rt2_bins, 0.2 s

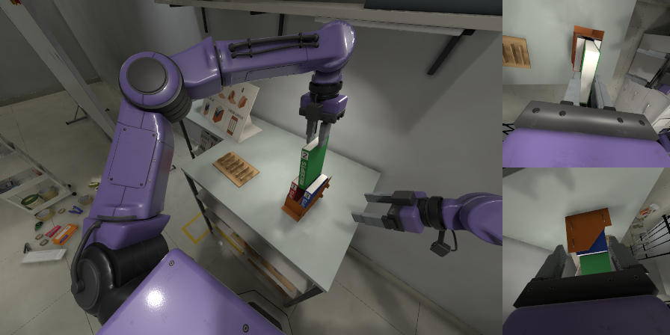R 494 -101 971, 17 68 -71, -97 24 1, 80. L 534 87 1103, -4 -16 -99, -24 -96 16, 23. Base. Camera 118 42 1395, 58 36 -73, 53 -85 0

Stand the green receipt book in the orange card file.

0 128 128 128 128 128 128 38 126 117 119 145 123 128 251 128 128 128
